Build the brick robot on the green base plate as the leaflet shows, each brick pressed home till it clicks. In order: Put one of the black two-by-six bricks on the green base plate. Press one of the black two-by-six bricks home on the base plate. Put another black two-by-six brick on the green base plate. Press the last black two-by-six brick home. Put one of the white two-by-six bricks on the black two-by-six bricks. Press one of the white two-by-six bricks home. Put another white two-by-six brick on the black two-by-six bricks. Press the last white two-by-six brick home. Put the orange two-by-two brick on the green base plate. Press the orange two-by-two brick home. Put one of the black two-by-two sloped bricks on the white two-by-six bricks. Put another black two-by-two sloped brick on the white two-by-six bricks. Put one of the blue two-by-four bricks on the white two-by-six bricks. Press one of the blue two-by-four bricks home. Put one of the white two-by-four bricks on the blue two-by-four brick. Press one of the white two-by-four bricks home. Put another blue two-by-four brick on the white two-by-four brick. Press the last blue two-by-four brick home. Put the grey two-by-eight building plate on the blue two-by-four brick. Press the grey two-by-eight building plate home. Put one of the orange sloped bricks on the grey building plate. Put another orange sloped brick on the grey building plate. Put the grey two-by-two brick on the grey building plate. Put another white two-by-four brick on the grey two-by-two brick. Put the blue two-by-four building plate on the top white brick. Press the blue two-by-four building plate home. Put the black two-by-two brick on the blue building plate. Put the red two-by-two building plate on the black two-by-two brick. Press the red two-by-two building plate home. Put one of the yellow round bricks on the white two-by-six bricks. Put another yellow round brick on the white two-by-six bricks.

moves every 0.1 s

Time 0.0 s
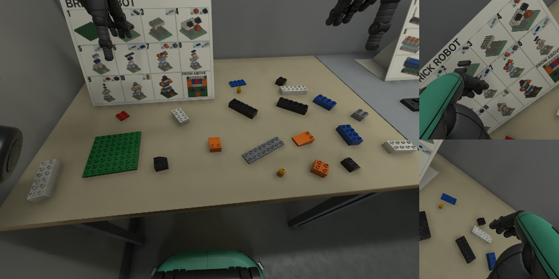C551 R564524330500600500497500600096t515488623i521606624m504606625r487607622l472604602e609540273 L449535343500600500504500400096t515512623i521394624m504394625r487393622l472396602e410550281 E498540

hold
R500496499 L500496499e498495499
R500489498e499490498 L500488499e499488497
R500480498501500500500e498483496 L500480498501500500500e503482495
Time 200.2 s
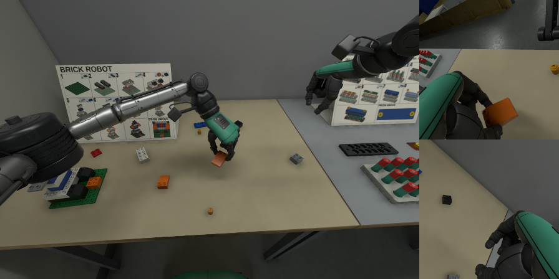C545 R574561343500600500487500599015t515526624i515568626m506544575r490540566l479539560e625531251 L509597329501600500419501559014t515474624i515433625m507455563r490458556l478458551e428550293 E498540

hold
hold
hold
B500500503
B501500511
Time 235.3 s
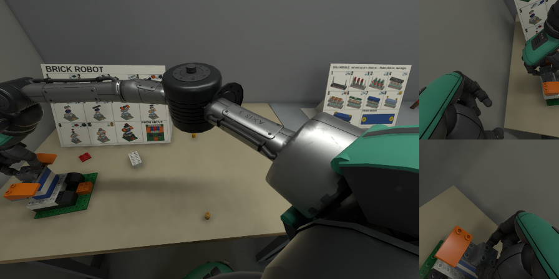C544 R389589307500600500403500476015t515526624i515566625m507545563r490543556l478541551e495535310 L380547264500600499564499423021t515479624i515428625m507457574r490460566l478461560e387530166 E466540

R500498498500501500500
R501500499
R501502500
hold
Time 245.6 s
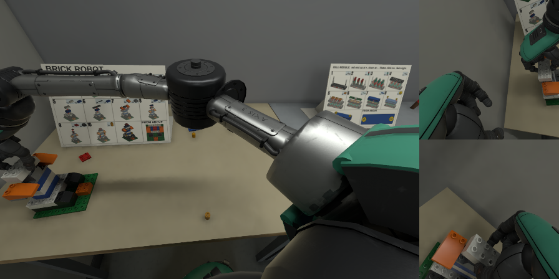C544 R389585307500600502402500481014t518527624i515567625m506545563r490543556l478542551e496534311 L380547264500600499564499423021t515479624i515428625m507457574r490460566l478461560e387530166 E466540

R500502500t500523492
R500502500
hold
hold
R500500501
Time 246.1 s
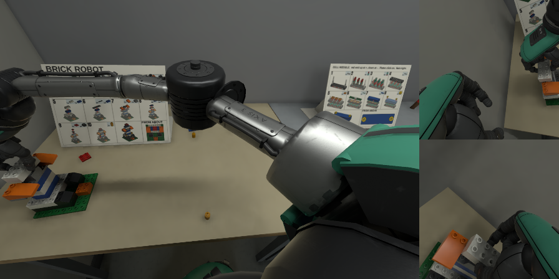C544 R389585307500600502402500481014t518527624i515567625m506545563r490543556l478542551e496534311 L380547264500600500564500423021t515479624i515428625m507457574r490460566l478461560e387530166 E466540

R500498501500499500500
R500498501500494500500
R500499500500490500500t499523493i504476492
R500501500500493500500
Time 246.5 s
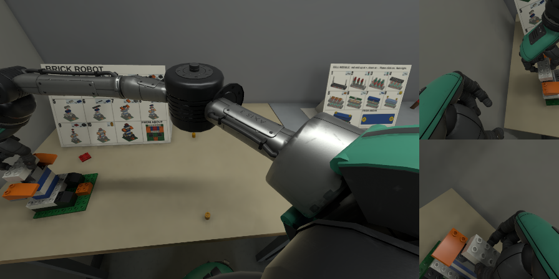C544 R389585307500600502404500473014t517527624i515567625m506545563r490543556l478542551e495536310 L380547264500600499564499423021t515479624i515428625m507457574r490460566l478461560e387530166 E466540

R500502500
hold
hold
R501500500
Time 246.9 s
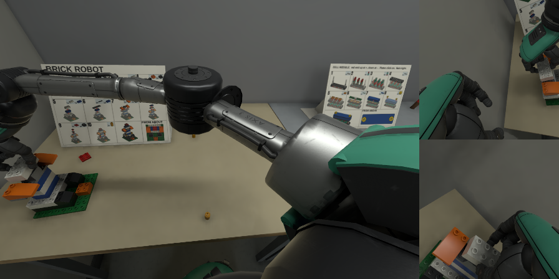C544 R389585307500600502404500471014t515526624i515567625m506545563r490543556l478542551e495536309 L380547264500600500564500423021t515479624i515428625m507457574r490460566l478461560e387530166 E466540

R501498500
R501498500500503500500e502494502
R501499498500506500500
R501501498
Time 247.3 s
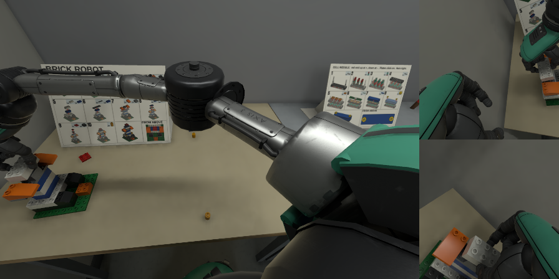C544 R390585307500600502403500475014t515526624i515567625m506545563r490543556l478542551e496534310 L380547264500600499564499423021t515479624i515428625m507457574r490460566l478461560e387530166 E466540

R500502500500502500500
hold
hold
Rt502525492i504475491
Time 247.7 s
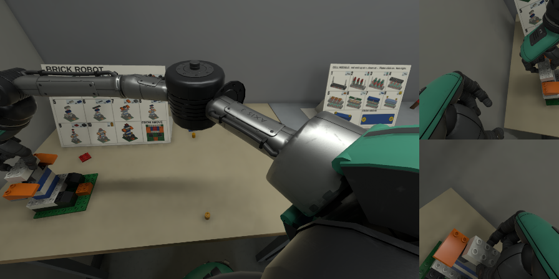C544 R389585307500600502403500477014t515526624i515567625m506545563r490543556l478542551e496534310 L380547264500600500564500423021t515479624i515428625m507457574r490460566l478461560e387530166 E466540

R500500500500501500500t502526491i505474490
R500499500500502500500
hold
hold
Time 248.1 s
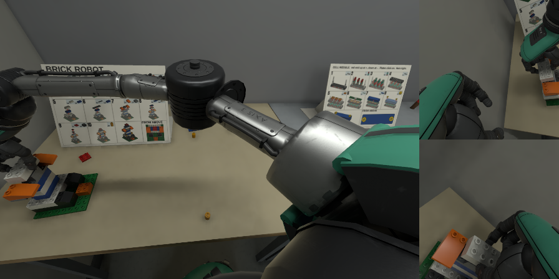C544 R389585307500600501402500479014t516526624i518567625m506545563r490543556l478542551e496534310 L380547264500600499564499423021t515479624i515428625m507457574r490460566l478461560e387530166 E466540

hold
R500500500
R500503500
R500505500
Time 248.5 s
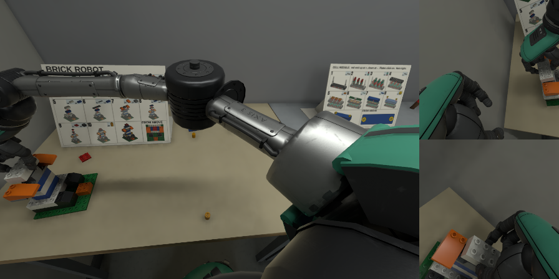C544 R389585307500600502402500479014t515526624i518567625m506545563r490543556l478542551e496534310 L380547264500600500564500423021t515479624i515428625m507457574r490460566l478461560e387530166 E466540

R500507500
R500509500
R500510500
R500510500
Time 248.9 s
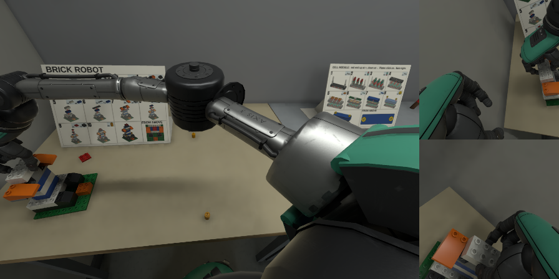C544 R389586307499600502402500479014t515526624i518566625m506545563r490543556l478542551e495535311 L380547264500600500564500423021t515479624i515428625m507457574r490460566l478461560e387530166 E466540

R500513500
R499501501500500500500t503526492i501475491
R500500500
hold
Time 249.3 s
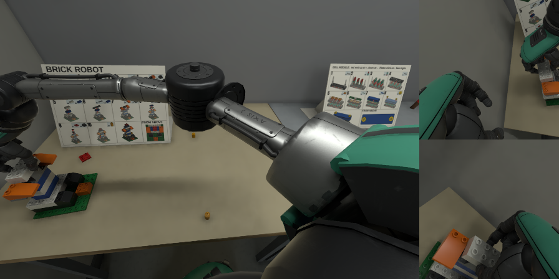C544 R389586307499600501402500479015t515526624i515566625m506545563r490543556l478542551e496535311 L380547264500600499564499423021t515479624i515428625m507457574r490460566l478461560e387530166 E466540

Rt503527491i505475491
hold
R500501502
R500501500t501524492i501476491
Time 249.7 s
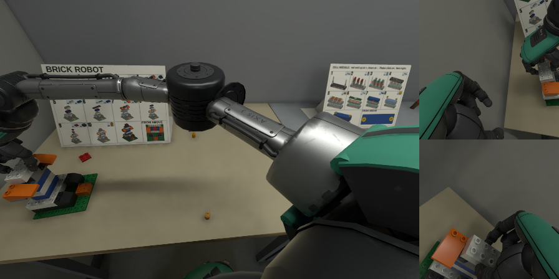C544 R389586307499600502402499480014t517526624i519566625m506545563r490543556l478542551e496535311 L380547264500600499564500423021t515479624i515428625m507457574r490460566l478461560e387530166 E466540

R501501499500499499500t499511497i499489497
Rt499500500i499500500
Rt499499500i500501500
Rt500498500i501501500
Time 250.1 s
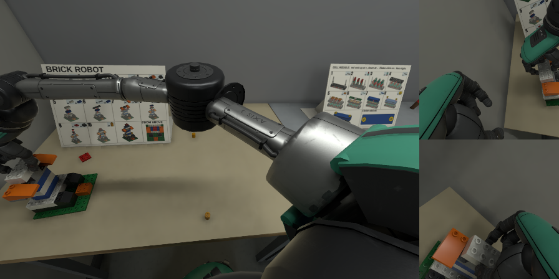C544 R389586307500600502402500479017t516524624i518568626m506545563r490543556l478542551e496535311 L380547264500600500564500423021t515479624i515428625m507457574r490460566l478461560e387530166 E466540

Rt500498500i501502500
Rt500497500i500502500
Ri500502500
Rm500500501
R500499500i499501500m500499505r500500503l500500503
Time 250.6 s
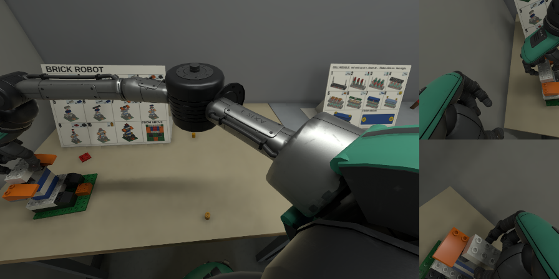C544 R389587307500600502402500479022t516521624i519571626m506544563r490543556l478542551e496535310 L380547264500600499564500423021t515479624i515428625m507457574r490460566l478461560e387530166 E466540

R500498500i497501500m500498507r500499504l501498505
R500495500t499500500m500499507r500496505l501497506
R500491500m500500506r500498505l500499503
R501487500m500501504r500500504l500500502
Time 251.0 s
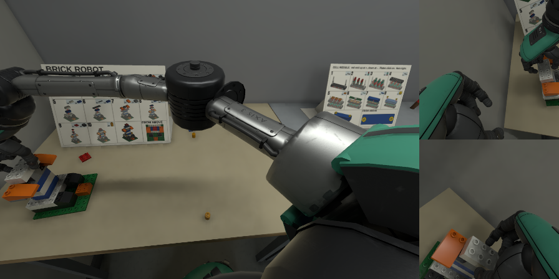C544 R389584307500600502402500479021t515521624i516572626m506543572r490540563l478540557e496535310 L380547264500600499564499423021t515479624i515428625m507457574r490460566l478461560e387530166 E466540

R501485500m500500502r500501503l500500502
R500489500i499500500m500500501r500500502l501499503
R500495500m500500501
Rr500499501
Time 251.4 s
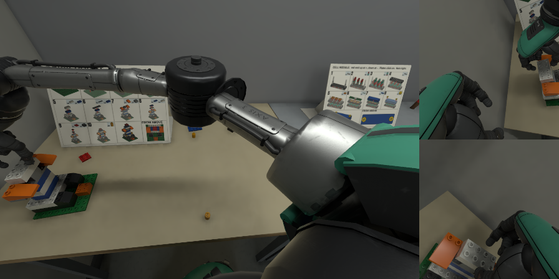C544 R389580307500600501402500479022t515521624i515572626m506543574r490540565l479539560e496533310 L380547264500600499564499423021t515479624i515428625m507457574r490460566l478461560e387530166 E466540

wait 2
Rt500498500i500503500
Rt500490502i500512502
Rt500478501i500523500
Rt500472499i500525499
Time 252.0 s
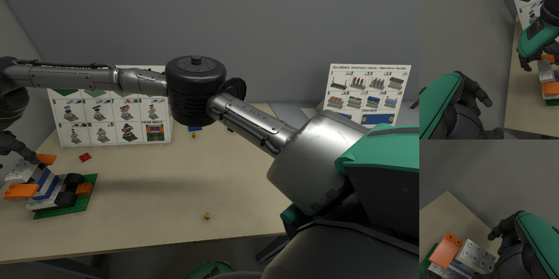C544 R389580307500600502402500479045t515506626i515590627m506543574r490540566l479539560e496533310 L380547264500600499564499423021t515479624i515428625m507457574r490460566l478461560e387530166 E466540

Rt500477497i500521496
hold
hold
hold
hold
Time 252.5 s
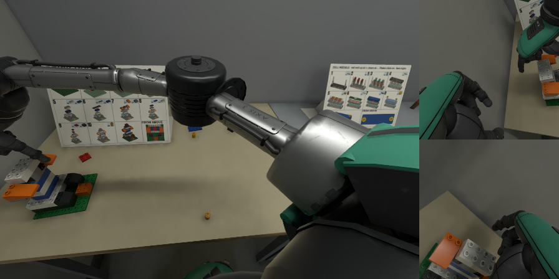C544 R389580307500600502402500479071t515488623i515606623m506543574r490540566l479539560e496533310 L380547264500600499564499423021t515479624i515428625m507457574r490460566l478461560e387530166 E466540

hold
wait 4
R512494500500503500500t500506501i500494502
R525489500500506500500t500512501i500486502
R537490502500509500500t500514500i500482497e538483526
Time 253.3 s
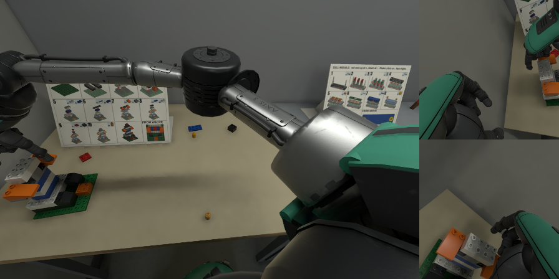C544 R396577307500600502401500485057t515497624i515595625m506543574r490540566l479539560e502530315 L380547264500600500564499423021t515479624i515428625m507457574r490460566l478461560e388530166 E466540

R544493505499512500500t500513495i500487494e542481525
R549495509499514499500t500512489i500490487e546482522
R551496512499515499500t501512484i501490486e549486519
R551498515499515499500t500506490i500496492e549489515
